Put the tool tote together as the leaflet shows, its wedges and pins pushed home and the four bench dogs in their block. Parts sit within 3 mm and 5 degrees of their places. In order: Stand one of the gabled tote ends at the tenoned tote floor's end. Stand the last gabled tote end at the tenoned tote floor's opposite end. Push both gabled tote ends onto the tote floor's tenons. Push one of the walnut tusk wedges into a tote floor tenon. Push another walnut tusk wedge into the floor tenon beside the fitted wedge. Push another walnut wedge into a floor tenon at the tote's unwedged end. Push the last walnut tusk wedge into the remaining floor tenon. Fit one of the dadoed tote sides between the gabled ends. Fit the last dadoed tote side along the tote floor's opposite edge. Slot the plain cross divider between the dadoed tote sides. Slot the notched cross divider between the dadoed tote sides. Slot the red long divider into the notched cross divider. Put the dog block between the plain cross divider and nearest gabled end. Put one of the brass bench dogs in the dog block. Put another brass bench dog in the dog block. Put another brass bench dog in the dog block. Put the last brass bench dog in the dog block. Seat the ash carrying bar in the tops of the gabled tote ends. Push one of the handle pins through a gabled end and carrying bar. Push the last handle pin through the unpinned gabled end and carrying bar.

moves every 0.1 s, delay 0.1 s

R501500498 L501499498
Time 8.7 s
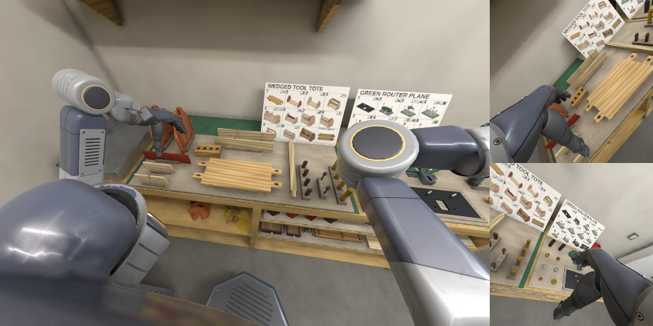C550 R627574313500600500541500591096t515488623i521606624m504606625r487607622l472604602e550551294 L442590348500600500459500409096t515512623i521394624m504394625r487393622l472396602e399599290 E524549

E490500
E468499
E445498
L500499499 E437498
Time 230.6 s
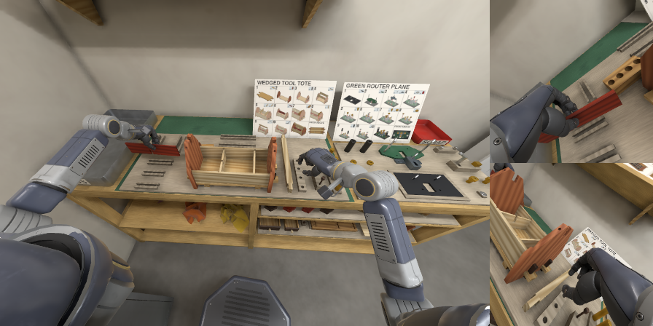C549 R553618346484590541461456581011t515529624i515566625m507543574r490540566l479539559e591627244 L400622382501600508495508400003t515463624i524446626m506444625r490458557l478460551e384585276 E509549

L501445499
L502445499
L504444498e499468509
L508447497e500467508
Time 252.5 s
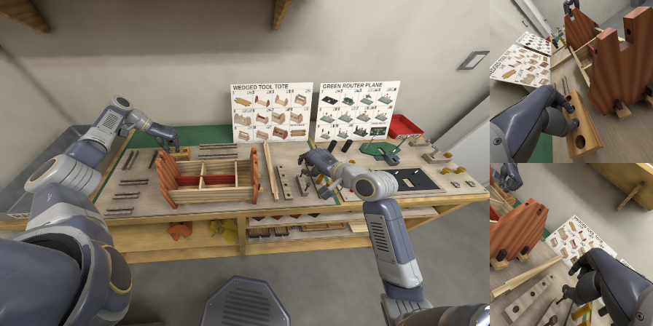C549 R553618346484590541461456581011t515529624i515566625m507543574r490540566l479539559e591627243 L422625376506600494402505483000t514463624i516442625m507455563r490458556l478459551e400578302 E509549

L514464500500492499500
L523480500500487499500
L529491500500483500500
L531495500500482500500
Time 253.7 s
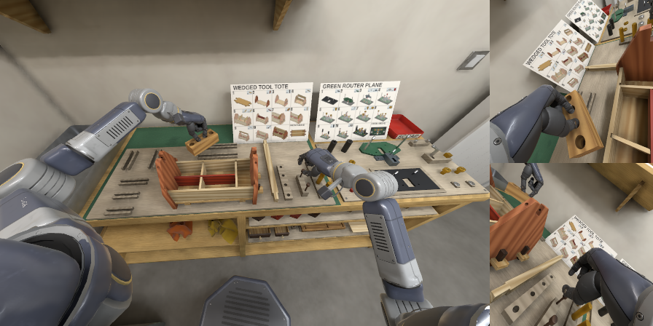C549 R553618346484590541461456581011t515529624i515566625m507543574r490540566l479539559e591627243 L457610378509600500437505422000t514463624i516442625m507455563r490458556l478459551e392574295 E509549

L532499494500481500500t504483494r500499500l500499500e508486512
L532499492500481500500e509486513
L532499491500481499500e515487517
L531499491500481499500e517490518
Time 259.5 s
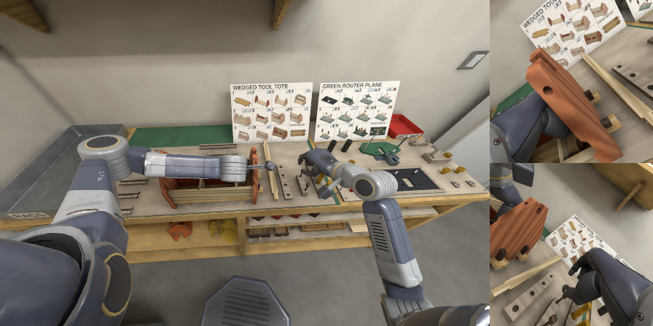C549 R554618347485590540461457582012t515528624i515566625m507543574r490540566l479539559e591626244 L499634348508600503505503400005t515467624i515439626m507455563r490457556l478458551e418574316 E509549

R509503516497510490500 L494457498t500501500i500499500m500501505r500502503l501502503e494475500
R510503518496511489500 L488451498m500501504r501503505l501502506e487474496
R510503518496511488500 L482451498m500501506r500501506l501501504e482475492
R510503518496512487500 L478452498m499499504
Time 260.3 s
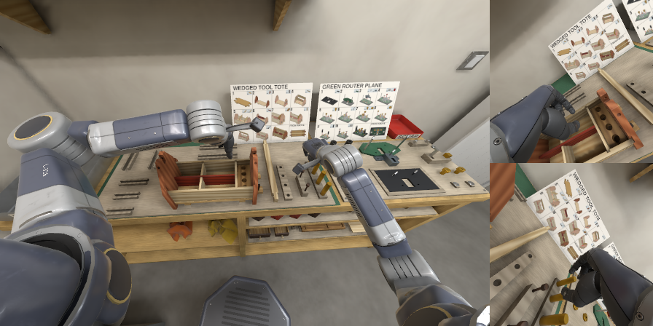C549 R564622362527592527478478595018t515524624i515570625m507544575r490540566l479539559e595616266 L486596347508600504504504400006t514469624i516438626m506455571r490460565l478460558e405556309 E509549

R511504519496512488500 L456474492505511502500t501499500m500500502
R511504519496511488500 L453480491507514503500
R511504519496511487500 L453483491507515503500m500501501
R511504518496511487500 L460486492506513502500l501501501e474519452
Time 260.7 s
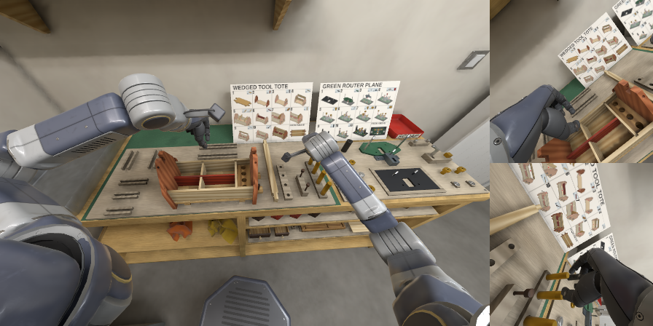C549 R570623370547587514492488599018t515524624i515570625m507544575r490540566l479539559e593609278 L468584344506599511488511401006t515468624i516438626m506456574r490459566l478460559e388556291 E509549

R512504518497511488500 L470490494504509502500
R511504516497510490500 L483494496503506502500
R509504512497507492500 L494498498
R506502507499504495500
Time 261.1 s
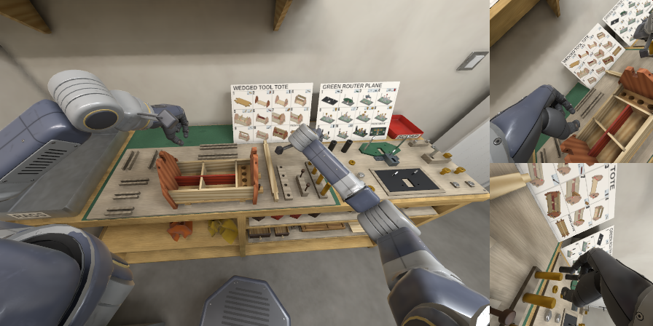C549 R576625378563577500507494600018t515524624i515570625m507544575r490540566l479539559e586602289 L454580342505598517473518405005t515468624i516438626m506457574r490459566l479461559e380563275 E509549

R503500502 L501499499
R501499499
hold
R500499499500500500500
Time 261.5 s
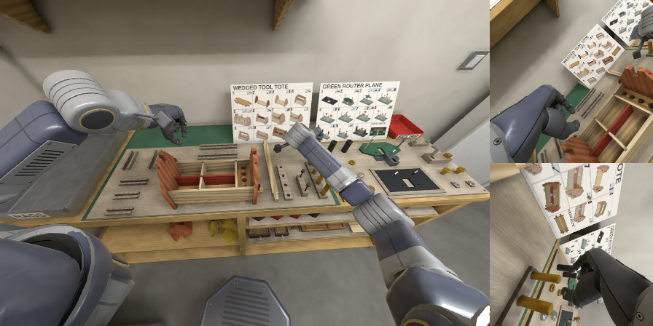C549 R577626380567574497511495599018t515524624i515570625m507544575r490540566l479539559e584600291 L453580342505598517473518405005t515468624i516438626m506457574r490459566l479461560e379564274 E509549

R500500499
hold
hold
hold
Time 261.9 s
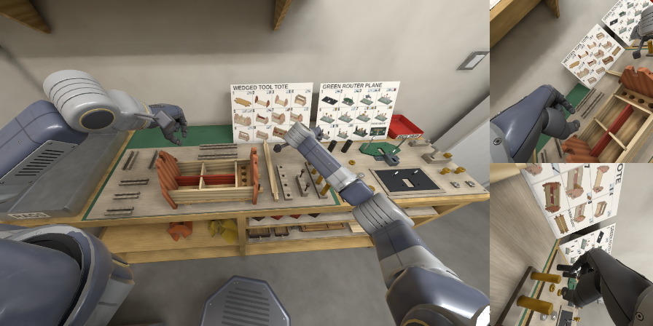C549 R577626380567574497511495599018t515524624i515570625m507544575r490540566l479539559e584600291 L454580342504598517473518405005t515468624i516438626m506457574r490459566l479461560e379564274 E509549

R501498498 L502499498
hold
hold
hold
R501508499
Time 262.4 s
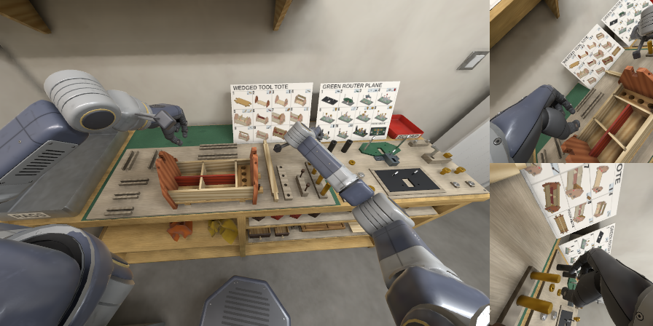C549 R577625380567574497511495599018t515524624i515570625m507544575r490540566l479539559e584600291 L454580342504598517473518405005t515468624i516438626m506457574r490459566l479461560e379563274 E509549

R501516499
R501518498e500504498
R501514498
R501508499
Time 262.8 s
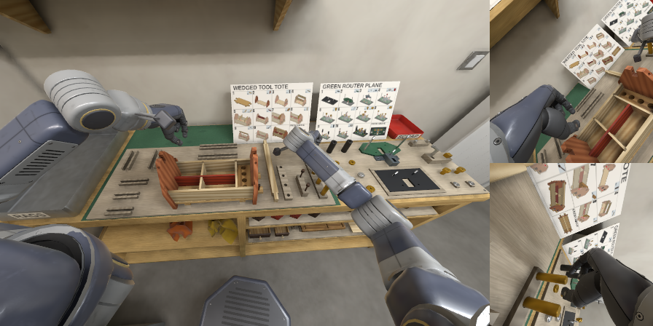C549 R577631380567574497511495599018t515524624i515570625m507544575r490540566l479539559e584602290 L454580342504598517473518405005t515468624i516438626m506457574r490459566l479461560e379563274 E509549

hold
hold
Rt500504500i500496500
Ri500495500
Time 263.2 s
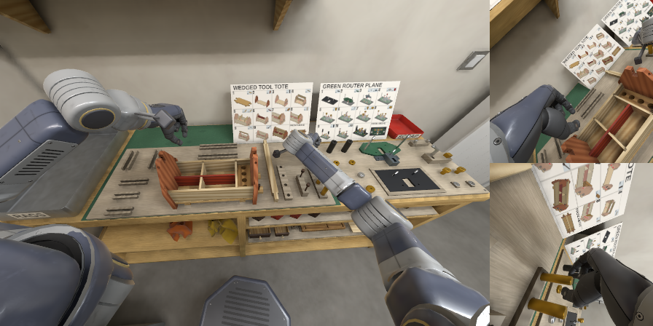C549 R577633380567574497511495599018t515524624i515570625m507544575r490540566l479539559e584602290 L454579342504598517473518405005t515468624i516438626m506457574r490459566l479461560e379563274 E509549

Rt500504500i500495500
Rt500504500i500495500
Ri500495500
Rt500503500i501495500
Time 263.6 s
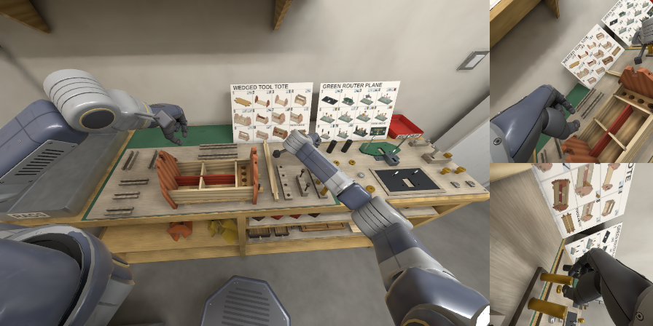C549 R577633380567574497511495599010t515529624i515564626m507544575r490540566l479539559e584602290 L454579342504598517473518405005t515468624i516438626m506457574r490459566l479461560e379563274 E509549

Rt500503500i501495500
Rt500501500i500499500
Rt500504499i500494498m500500499
Rt501509497i502489496m500500497r500500497l500500498
Rt501514496i502486495l501500497
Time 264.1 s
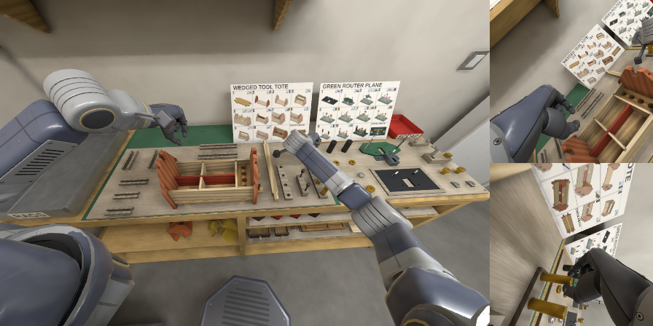C549 R577633380567574497511495599007t515530624i515561626m507544574r490540566l479539559e584602290 L454579342504598517473518405005t515468624i516438626m506457574r490459566l479461560e379563274 E509549

Rm500500497r500500497
Rm500500497r500500497l501501497
Ri502487496m500500497r500500497
Rm500500497l500500498
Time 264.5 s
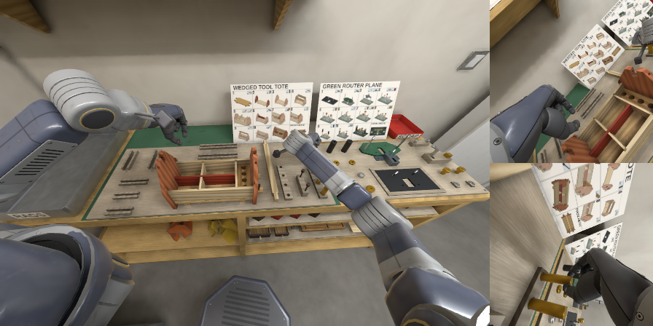C549 R577633380567574497511495599006t515531624i516560625m507544570r490540562l479540556e584602290 L454579342504598517473518405005t515468624i516438626m506457574r490459566l479461560e379563274 E509549

R501497499m500500497r500501497l500500498
R501487499
R500473499m500500497r500501497l500501498
R499460498
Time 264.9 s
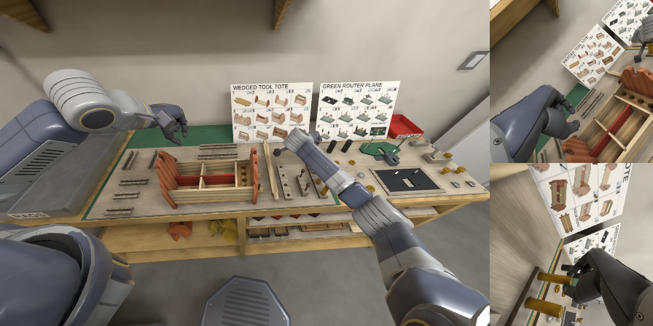C549 R577629380567574497511495599006t515531624i516560625m507544567r490541558l479540553e584602290 L454579342504598517473518405005t515468624i516438626m506457574r490459566l479461560e379563274 E509549

R495452497500498500500m500500497r500501498l500501498
R482456496500494500500
R468465495500490500500e496486510
R458472494500487499500m500501498r499502499e493488510
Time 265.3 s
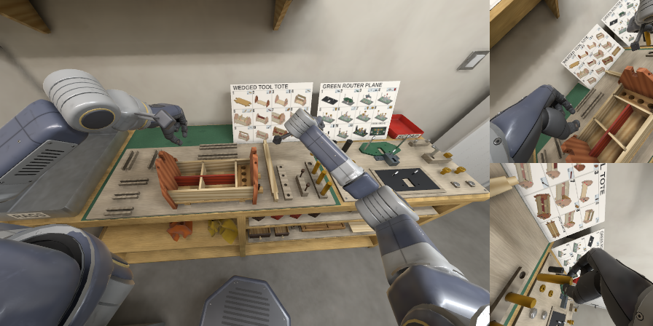C549 R571611379567575501504495600006t516531624i516560625m507544564r490541556l478541551e585596294 L454579342504598517473518405005t515468624i516438626m506457574r490459566l479461560e379563274 E509549

R454474493500485499500e490490510
R453476492500485500500e488491510
R452475492500485501500e486490510
R452477492500485500500e484488511
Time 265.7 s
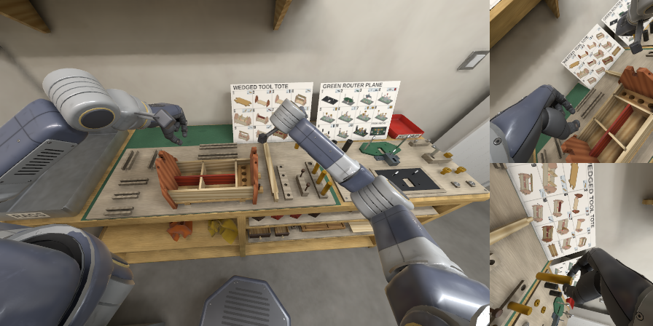C549 R551600377565574516482494598006t516531624i516560625m507545562r490543556l478541551e581591298 L454579342505598517473518405005t515468624i516438626m506457574r490459566l479461560e379563274 E509549

R452479493500485500500
R451484493500485500500
R449488493500485500500
R449493493500486500500
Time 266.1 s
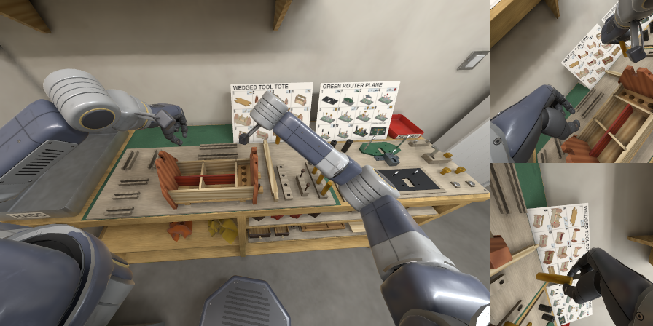C549 R529592375560574531460495591006t516531624i516560625m507545562r490543556l478541551e573587302 L454579342504598517473518405005t515468624i516438626m506457574r490459566l479461560e380563274 E509549

R449496493500487501500
R448497493500487501500e475493506
R451498491500488500500e477493505
R464499483500490500500e484499502
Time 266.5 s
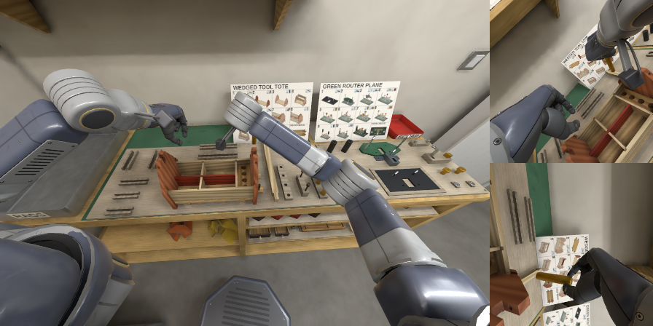C549 R506591373553574542442495582006t516531624i516560625m507545562r490543556l478541551e562584305 L454579342504598517473518405005t515468624i516438626m506457574r490459566l479461560e380563274 E509549

R479502474500494500500e494505499
R493508469500497501500
R501516471
R504530482
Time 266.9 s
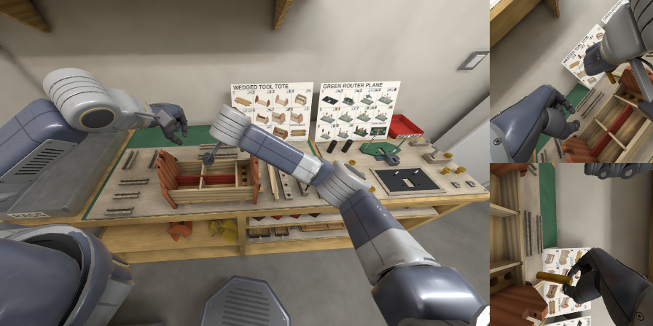C549 R497594362549574546436495577006t516531624i516560625m507545562r490543556l478541551e559586305 L454579342505598517473518405005t515468624i516438626m506457574r490459566l479461560e380563275 E509549

R502541493
R501537499 L500500499
R501526499
R501512498
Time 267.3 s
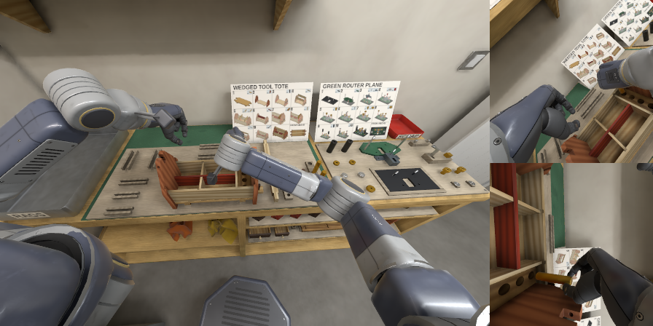C549 R498609359549574546436495577006t516531624i516560625m507545562r490543556l478541551e562595301 L454579342505598517473518405005t515468624i516438626m506457574r490459566l479461560e380563274 E509549

R501503498
hold
hold
hold
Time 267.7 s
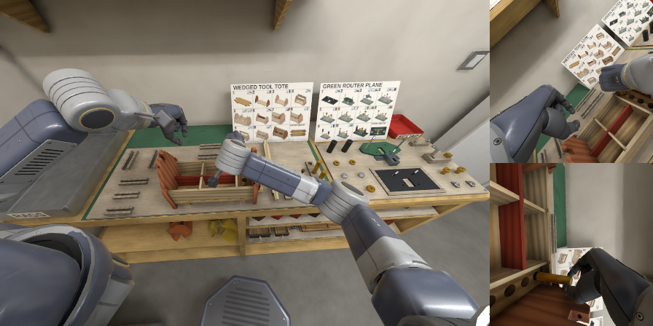C549 R498611359549574546436495577006t516531624i516560625m507545562r490543556l478541551e562597300 L454579342505598517473518405005t515468624i516438626m506457574r490459566l479461560e380563274 E509549

hold
R501500499500500499500e501497501
R501503499e501497501
R501507499
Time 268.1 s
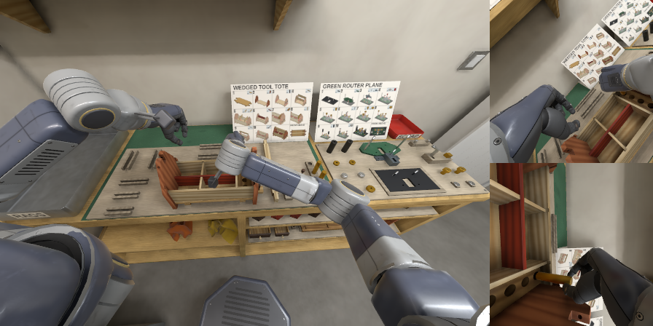C549 R498612359549574546436495577006t516531624i516560625m507545562r490543556l478541551e562597300 L454579342504598517473518405005t515468624i516438626m506457574r490459566l479461560e380563274 E509549

R501509499
R501505498
R500501498
hold
